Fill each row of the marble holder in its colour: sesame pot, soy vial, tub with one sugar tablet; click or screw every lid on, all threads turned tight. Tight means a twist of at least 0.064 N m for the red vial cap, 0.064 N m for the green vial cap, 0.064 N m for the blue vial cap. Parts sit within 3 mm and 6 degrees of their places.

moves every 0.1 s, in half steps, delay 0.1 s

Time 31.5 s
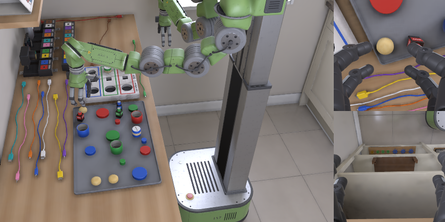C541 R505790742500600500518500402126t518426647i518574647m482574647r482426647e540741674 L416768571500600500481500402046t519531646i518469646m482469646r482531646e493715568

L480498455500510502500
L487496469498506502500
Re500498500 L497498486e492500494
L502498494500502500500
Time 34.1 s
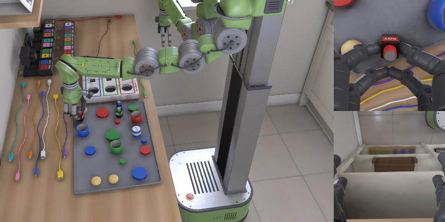C541 R505790742500600500518500402126t518426647i518574647m482574647r482426647e540742675 L411781562500600500473500404018t519517645i518483645m482495641r482505641e488714563

L504490500500506500500t500483493i500524490m500512494r500488494
L506478502500514500500t500485494i500522491m500511495r500490495
L511466515500522500500t500486495i500520493m500509496r500492496
L523460531500528500500t500488495i500518493m500507497r500493497
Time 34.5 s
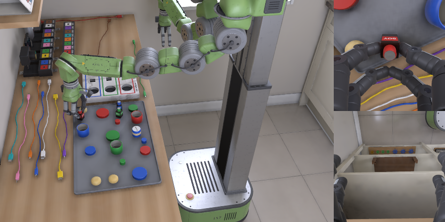C541 R505790742500600500518500402126t518426647i518574647m482574647r482426647e540742675 L411778563500600500467500406018t519517646i518483645m482495642r482506642e489714564

L537466556500528500500t500488496i500517494m500506498r500495498
L549474572500530500500t500489496i500515494m500504498r500496498
L554484581500530500500t500490496i500514495m500503498r500497498
L554492585500530498500t500491497i500513496m500502499r500498499
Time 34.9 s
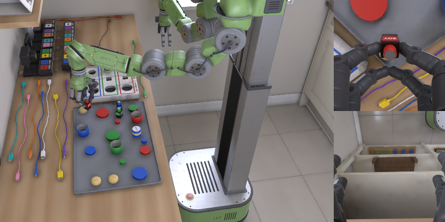C541 R505790742500600500518500402126t518426647i518574647m482574647r482426647e540742675 L421771578499600499445499417019t519518646i518483646m482494643r482507642e498720571

L554496585500530498500t500492497i500512497r500499500
R502498498 L554498583502528498500i500512496m500501500
L554498583502528498500
L554498585500530498500i500511496m500501500r500499500
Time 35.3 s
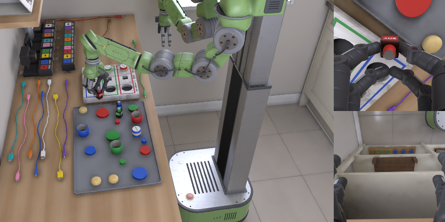C541 R505790742500600500518500402126t518426647i518574647m482574647r482426647e540742675 L432771596499600500428499431019t519518646i518482646m482493643r482507643e506725578

L554498585500530498500t500493498m500500499
L554498583502530500500i500510497m500500499r500501500
L552498583502530500500i500509497m500499500
L552498583500528498500t500493497
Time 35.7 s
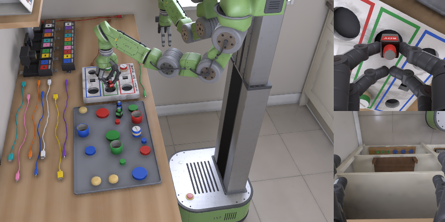C541 R505790742500600500518500402126t518426647i518574647m482574647r482426647e540742675 L444771614499600500414499449019t519518647i518482647m482493643r482508643e513727585

L552498581500528498500
L550502576500530500500
L543502566502530500500i500510497m500501500r500499500
L536502552502528498500t500491497i500512496m500503499r500497499
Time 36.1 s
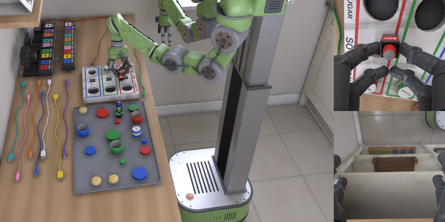C541 R505790742500600500518500402126t518426647i518574647m482574647r482426647e540742675 L453771630499600499406499466019t519518646i518482647m482492643r482508643e517727591

L523506531500524498500i500513496m500504499r500496499
L511508515500518500500i500513495r500497499
L506506504m500502499r500498499
L504502498502502500500t500492497i500511496m500501499r500499499
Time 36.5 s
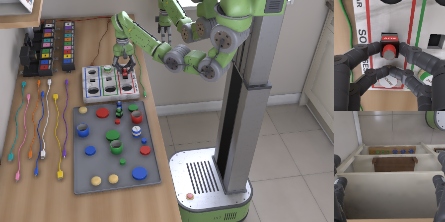C541 R505790742500600500518500402126t518426647i518574647m482574647r482426647e540742674 L457773636500600500402500482019t519518646i518482646m482494643r482507643e519729594

L502498498t500493498i500510497m500499500r500501500
hold
Lt500493497
L502502498r500499500
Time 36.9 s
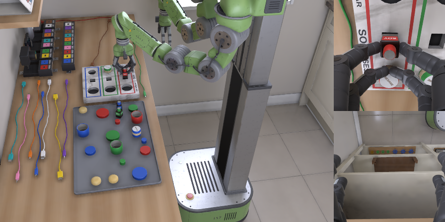C541 R505790742500600500518500402126t518426647i518574647m482574647r482426647e540742675 L457773636500600500402500482019t519518646i518482647m482493643r482508643e519729594

L502504500
L502508500
L502512498t500491497i500513495m500503499r500497499
L502514496
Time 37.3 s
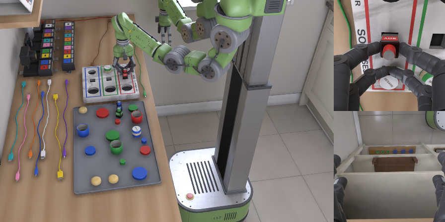C541 R505790742500600500518500402126t518426647i518574647m482574647r482426647e540742675 L457774636500600500402500482019t519518646i518482647m482492643r482507643e519729594

L502514498t500490497i500514495m500505499r500496499
L502510498m500504499
L502508498m500503499r500497499
Lt500492497i500512496m500501499r500499499
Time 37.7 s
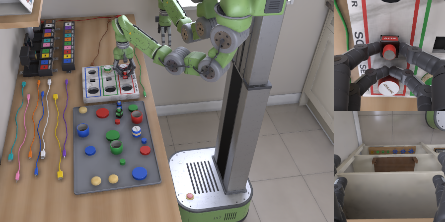C541 R505790742500600500518500402126t518426647i518574647m482574647r482426647e540742675 L457777636500600500402500482019t519517646i518482646m482494643r482507643e520731594

Lt500493498i500510497m500499500r500501500
Lt500494498i500508497m500498500r500502500
Li500508498m500498501r500502501
Lt500495498i500506498
Lt500498499i500502499m500501500r500499500
Lt500501500i500499500m500501499r500499499
Lt500501500i500499500m500500499r500500499
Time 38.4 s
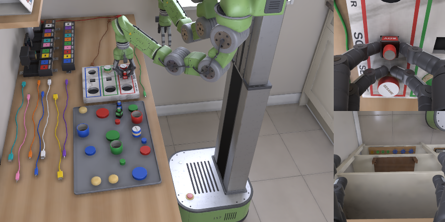C541 R505790742500600500518500402126t518426647i518574647m482574647r482426647e540742675 L457778636500600500402500482023t519519647i518481647m482492643r482508643e520731594

Lt500502500i500498500m500498500r500502500
Lt500502500i500498500m500497500r500503500
Lt500506500i500495500m500491501r500509501
Lt500511500i500490500m500483502r500517502
Lt500515500i500485500m500477503r500522503
Lt500514500i500485500m500478502r500522502
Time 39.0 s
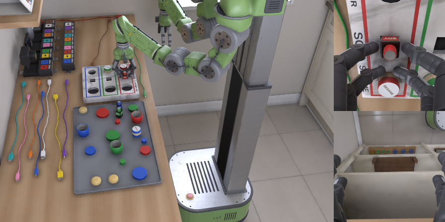C541 R505790742500600500518500402126t518426647i518574647m482574647r482426647e540742675 L457778636500600500402500482037t519528647i518474647m482481645r482519645e520731594

Lm500484501
Lt500504500
Lr500504500
hold
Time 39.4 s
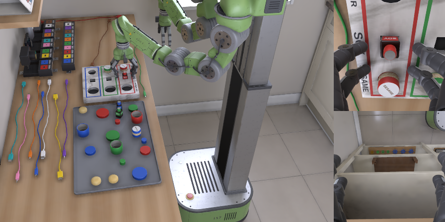C541 R505790742500600500518500402126t518426647i518574647m482574647r482426647e540742675 L457778636500600500402500482061t519539647i518462647m482462646r482537646e520731594

L502496498
L502488498
L504476496500498500500
L507466488500486500500
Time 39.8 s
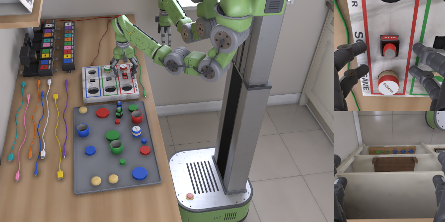C541 R505790742500600500518500402126t518426647i518574647m482574647r482426647e540742675 L457776636500600500402500481061t519539647i518462647m482462646r482538646e520731594

L509460474500470500500
L517472445498452500500
L524486417498440500500
L529496403500436500500
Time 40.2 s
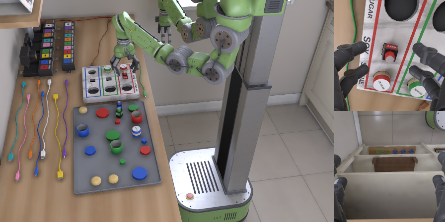C541 R505790742500600500518500402126t518426647i518574647m482574647r482426647e540742675 L460769625499600500413499450061t519539647i518462647m482462646r482538646e524728587

L529498403500434500500
L529502403500434498500
L529504403498434498500
L529504403498434498500
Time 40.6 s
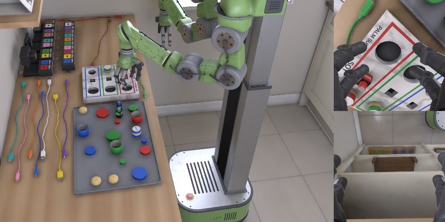C541 R505790742500600500518500402126t518426647i518574647m482574647r482426647e540742675 L465770604499600500447500415061t519539647i518462647m482462646r482538646e534728576

L529502403498434498500
Re500498500 L529504403498432500500e538510466
L529504403498432500500e537514472
L529504401500434498500e535510474
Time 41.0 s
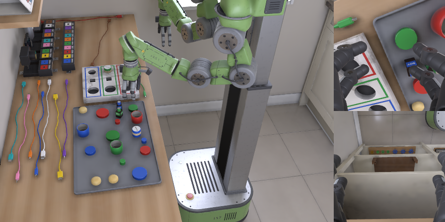C541 R505790742500600500518500402126t518426647i518574647m482574647r482426647e540742675 L471770584499600500494500400061t519539647i518462647m482462646r482538646e543730569

L526502405500434498500e531506477
Re500500500 L524502419498434500500e523510483
L519500435498438500500e519506489
L514502455498448498500e512500493
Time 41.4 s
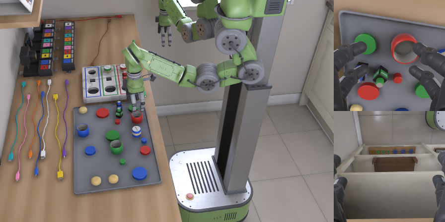C541 R505790742500600500518500402126t518426647i518574647m482574647r482426647e540742675 L475771566500600500541501409061t519539647i518462647m482462646r482538646e549731565

L509502470498460498500e506500496
L507500486498478500500e504502498
Le502502500
L502498498
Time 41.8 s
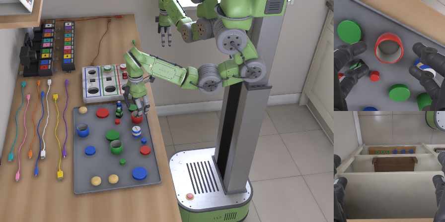C541 R505790742500600500518500402126t518426647i518574647m482574647r482426647e540742675 L476771562500600500558500419061t519539647i518462647m482462646r482538646e550731564

hold
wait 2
L500518500t500495500i500505500m500505500r500495500
L500534500
L500540498t500495500i500505500
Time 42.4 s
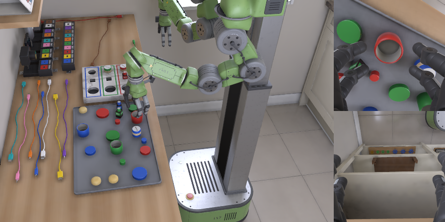C541 R505790742500600500518500402126t518426647i518574647m482574647r482426647e540742675 L476772562500600499558499418060t519538647i518462647m482462646r482538646e550732564

L502538498t500495500i500505500m500504500r500495500
L502526498t500495500i500505500m500504500r500495500
L502512500t500495500i500505500m500505500
Lt500495500i500505500m500504500r500495500
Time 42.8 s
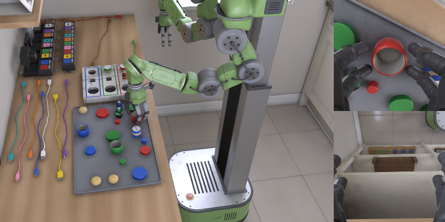C541 R505790742500600500518500402126t518426647i518574647m482574647r482426647e540742675 L476780562500600499558499418045t519530647i518469647m482468646r482531646e550737564

Lt500495500i500505500m500504500r500496500
Lt500495500i500505500m500504500r500495500
Lt500495500i500505500m500504500r500496500
Lt500495500i500505500m500504500r500496500
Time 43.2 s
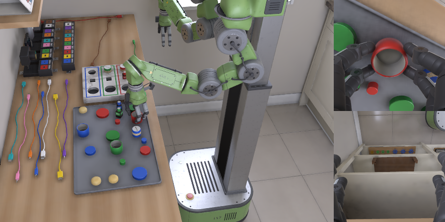C541 R505790742500600500518500402126t518426647i518574647m482574647r482426647e540742675 L476780562500600499558499418034t519525647i518474647m482473646r482526646e550737564

L502498498t500495500i500505500m500504500r500496500
L502490500502504500500t500497499i500505499
L502480502502508500500t500491496i500514495m500513496r500487496
L497468516500512500500t500484494i500523491m500522492r500478492
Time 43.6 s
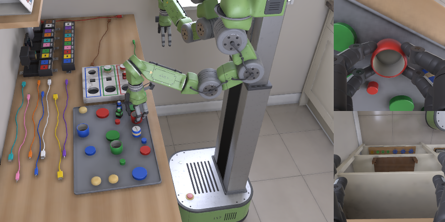C541 R505790742500600500518500402126t518426647i518574647m482574647r482426647e540742675 L476779563500600500556500417030t519522647i518476647m482474647r482524647e550736564

L492464534500514500500t500482493i500526489m500525490r500476490
L483466557500516500500t499486495i500521492m500520493r500480493
L476474577500516500500t499489496i500517494m500515495r500485495
L474484587500516500500
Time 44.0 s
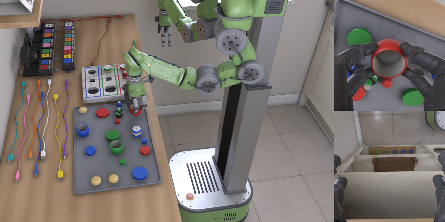C541 R505790742500600500518500402126t518426647i518574647m482574647r482426647e540742675 L473772572500600500547500412027t519521646i518478646m482477646r482522646e546731566

L474490589500516500500t499487495i500519493m500518494r500482494
L476494587502516500500t500485495i500522492m500521493r500480493
L476496587502516500500t500484494i500524491m500523492r500477492
L476498587502516502500
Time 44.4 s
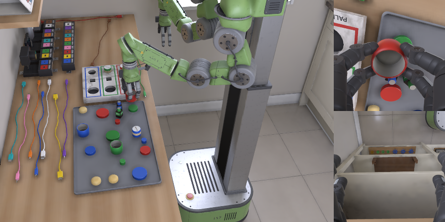C541 R505790742500600500518500402126t518426647i518574647m482574647r482426647e540742675 L467771591501600499536499407027t519521646i518478646m482476646r482523646e537728572

L476500583502516502500
L481502571502516502500t499484494r500477491
L485502553502516500500
L493506532502514500500
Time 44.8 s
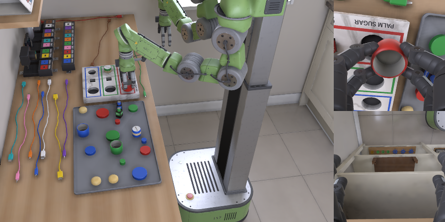C541 R505790742500600500518500402126t518426647i518574647m482574647r482426647e540742675 L463771607501600499526499403026t519521646i518478646m482477646r482522646e531727578

L497508516502510502500t499487495i500520493m500519494r500481493
L502506504502506502500t499489496i500516494m500515495r500485494
hold
hold
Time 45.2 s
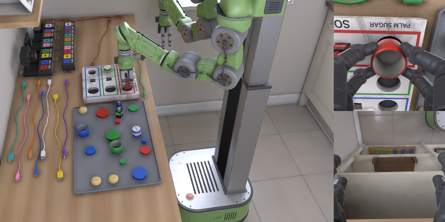C541 R505790742500600500518500402126t518426647i518574647m482574647r482426647e540742674 L462772612500600500518500402027t519521646i518478646m482476646r482523646e530728580

Lr500484495
hold
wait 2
L500498496
hold
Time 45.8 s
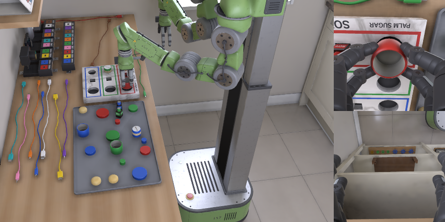C541 R505790742500600500518500402126t518426647i518574647m482574647r482426647e540742675 L462772612500600500518500402027t519521646i518478646m482476646r482523646e530728580

hold
hold
L504504500
L504508500
L500512498
